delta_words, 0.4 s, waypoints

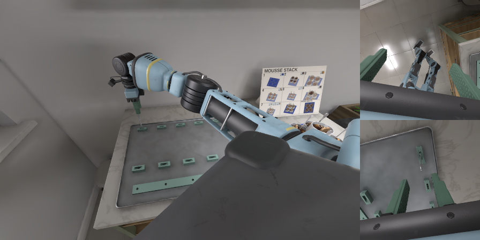R -204 374 500, 1 100 0, -16 0 99, 40. L -395 204 -125, 0 100 -1, 36 1 93, 110. Base. Head -39 42. Camera 538, 0 67 74, 100 0 0

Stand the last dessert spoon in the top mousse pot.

R left 10 down 14 away 1 tipleft 1 L right 0 B500500500
